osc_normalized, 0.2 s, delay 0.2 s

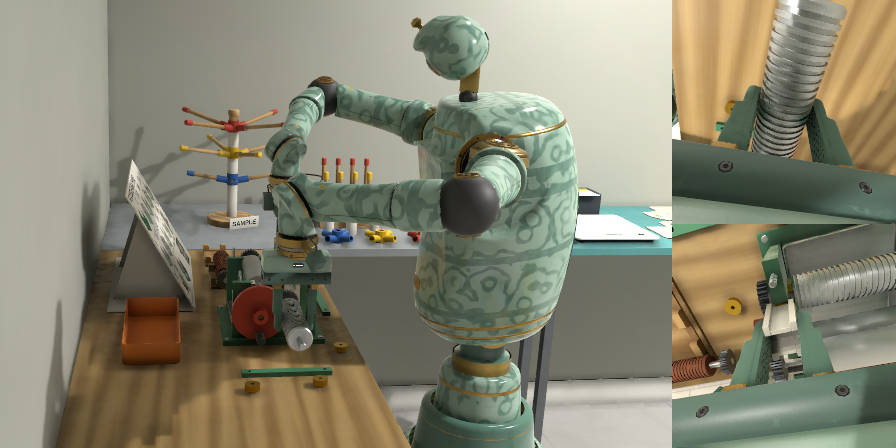R 434 -145 163, 0 1 -100, -10 100 1, 24. L 428 371 170, 0 -1 -100, 100 10 0, 41. Base. Camera 503 1817 708, -9 -97 -25, -100 8 5

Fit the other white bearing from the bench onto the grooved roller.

[0.003, 0.004, -0.021, 0.000, 0.000, 0.000, 0.78, 0.000, 0.000, 0.000, 0.000, 0.000, 0.000, 0.50, 0.000, 0.000, 0.000]
